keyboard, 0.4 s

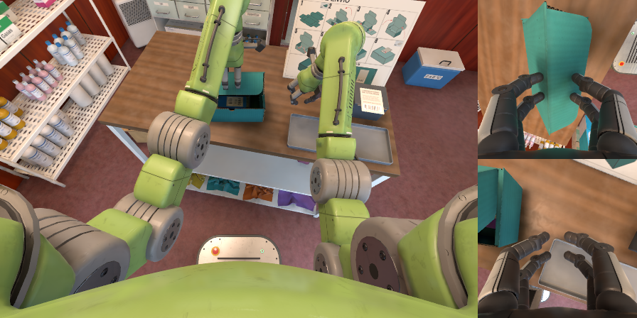R 213 520 506, -7 95 30, 98 1 17, 22, tips 19 -19 146, 18 19 146, -18 18 146, -18 -19 147. L -22 453 523, 0 98 19, -1 19 -98, 43, tips 19 29 146, 18 -30 146, -18 -29 146, -18 30 146. Base. Head 0 63. Camera 631, 0 89 45, 100 0 0

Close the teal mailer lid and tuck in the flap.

R> s1 L> a3 f16 s10 i17 x3 thumb 0 1 1 index 0 -6 2 middle 0 -6 2 ring 0 5 2
